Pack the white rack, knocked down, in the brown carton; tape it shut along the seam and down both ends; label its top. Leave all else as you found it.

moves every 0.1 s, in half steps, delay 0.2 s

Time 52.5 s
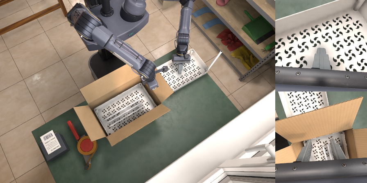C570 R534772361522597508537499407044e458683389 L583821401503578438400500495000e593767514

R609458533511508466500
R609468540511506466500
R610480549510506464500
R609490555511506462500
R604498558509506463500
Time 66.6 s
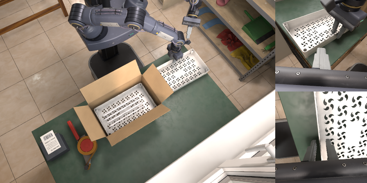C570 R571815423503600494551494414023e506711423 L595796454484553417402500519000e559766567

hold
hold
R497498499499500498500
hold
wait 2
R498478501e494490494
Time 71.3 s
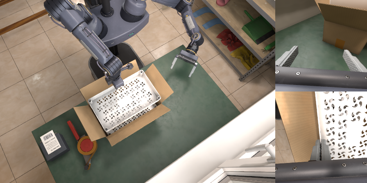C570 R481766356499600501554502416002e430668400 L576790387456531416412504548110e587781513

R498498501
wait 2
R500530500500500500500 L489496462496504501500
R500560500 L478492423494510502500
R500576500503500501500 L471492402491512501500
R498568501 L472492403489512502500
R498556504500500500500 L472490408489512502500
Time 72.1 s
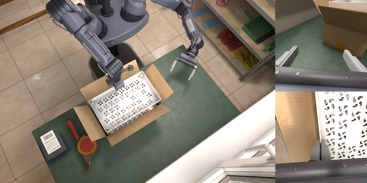C570 R482770356499600502554502416002e433670397 L575790382454529416413504549110e587782505

R498548501500500500500 L473490410489512502500
R498546501501500502500 L475490408489510502500
R498546501501500502500 L476492413491510501500
R498536504505500504500 L482494445
R498524504508500504500 L493496483497502499500
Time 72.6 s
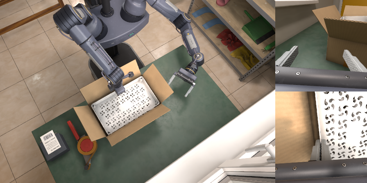C570 R482788356497600504554505416002e438676390 L568788354443519420420507559110e583782477

R498518504512500507500
R499520506514500507500
R496522505518500509500 L499500503
R496522505519500511510
R498516504516500509500
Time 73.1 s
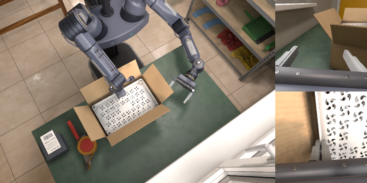C570 R482795356493599511553512416003e443682385 L566787347440517422422509562110e580781468

R498508501510500508500
R498502501
hold
R499498503
hold
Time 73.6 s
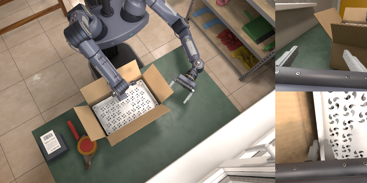C570 R482799356487597520552523418013e446687381 L566787347440517422422509562110e580781469

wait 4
R497498502
hold
hold
hold
R501472494
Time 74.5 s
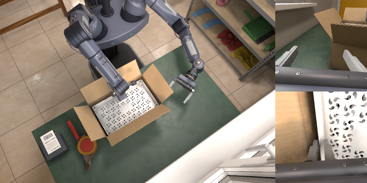C570 R481799356487597520552524418013e446687381 L566787347440517422422509562110e580781469

R499444484499502496487e477484508
R481436465498508487500e450478507
R457440442497516478500e427480506
R443446432497522471500
R439450427496522469500
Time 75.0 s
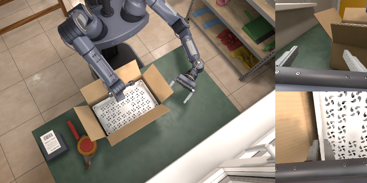C570 R480790352491598520551521417013e440684383 L566787347440517422422509562110e580781469

R436450425495522467500
R435452428495522467500
R432456427496524469500
R429458430497524471500
R425464430500522471500
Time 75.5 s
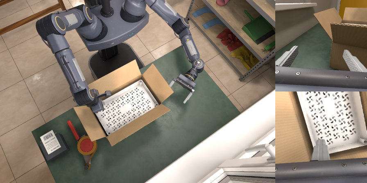C570 R462775330526596514535504406000e420682385 L566787347440517422422509562110e580781469

R420468431501522473500
R416472431502522474500
R417476437502520474500
R422484441503520472500
R432496449503520469500
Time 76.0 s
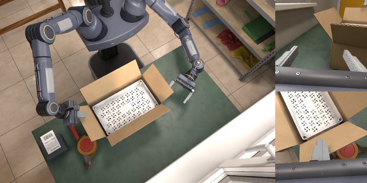C570 R442766311551586507515499401000e406689382 L566787347440517422422509562110e580781469

R459516467504518466500
R484534487502514463500e455566489
R516550509499510462500e453552498
R533562524499508462500
R543568532500506464500
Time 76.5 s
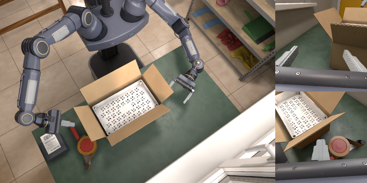C570 R430769301573568501501500400000e395707376 L565787347440517422422509562110e580781469

R542562530499504467500
R528540520500502478500
R509512511
hold
hold
